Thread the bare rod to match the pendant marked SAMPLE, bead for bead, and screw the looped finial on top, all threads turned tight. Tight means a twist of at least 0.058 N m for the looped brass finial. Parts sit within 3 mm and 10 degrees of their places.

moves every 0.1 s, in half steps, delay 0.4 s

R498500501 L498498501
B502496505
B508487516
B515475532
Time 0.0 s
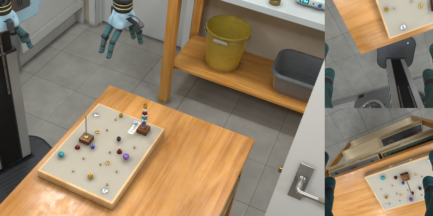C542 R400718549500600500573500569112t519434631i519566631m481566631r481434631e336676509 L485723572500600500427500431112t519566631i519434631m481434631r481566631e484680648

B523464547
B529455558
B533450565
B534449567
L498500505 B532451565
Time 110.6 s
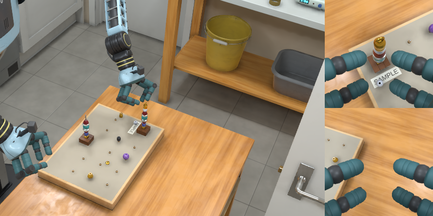C542 R444740456570571494491500400028t519478609i519522609m481522609r481478609e329698453 L504769549542573446421500439023t519519609i519481609m481481609r481520609e464701648

hold
hold
hold
hold
L497510499e503500491
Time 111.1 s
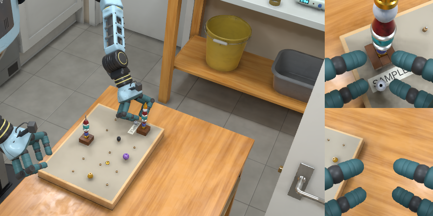C542 R444740456570571494491500400028t519478609i519522609m481522609r481478609e329698453 L504785549545571446423500436023t519519609i519481609m481481609r481520609e463711646

L496520499
L496526499
L498524501
L499518503
L499512503
hold
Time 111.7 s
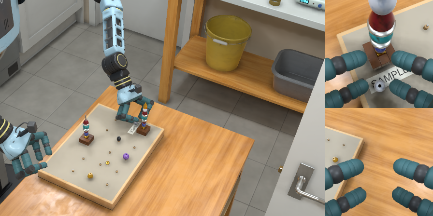C542 R444740456570571494491500400028t519478609i519522609m481522609r481478609e329699453 L504787548545571446423500436023t519519609i519481609m481481609r481520609e464712644

hold
Lt500495500i500505500m500505500r500495500
hold
Lt500495500i500505500m500505500r500495500
Lt500495500i500505500m500505500r500495500
Lt500495500i500505500m500505500r500495500
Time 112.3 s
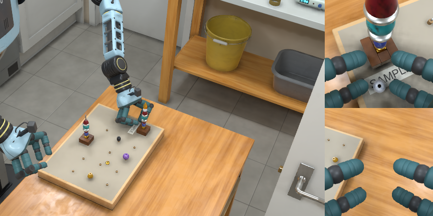C542 R444740456570571494491500400028t519478609i519522609m481522609r481478609e329699453 L504790548545571446423500436022t519519609i519481609m481481609r481519609e463714644

Li500505500m500505500r500495500
Lt500500499i500501499m500501499r500499499
Lt500500499i500501498m500502498r500498498
Lr500498497
L499498503t500500499m500503498
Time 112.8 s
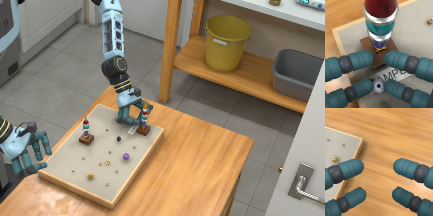C542 R444740456570571494491500400028t519478609i519522609m481522609r481478609e329699453 L504790548545571446423500436006t519511609i519488609m481487609r481513609e463714644

L497496503
L497492503
L495488506m500502498r500498499
L494484506
L494478508
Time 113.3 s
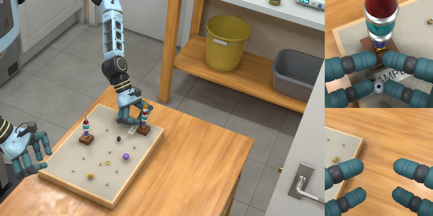C542 R444740456570571494491500400028t519478609i519522609m481522609r481478609e329699453 L504790548545571446423500436004t519511608i519490607m481487609r481513608e463714644

L495472506
L497468505
L499468503
L499472503
L498482501
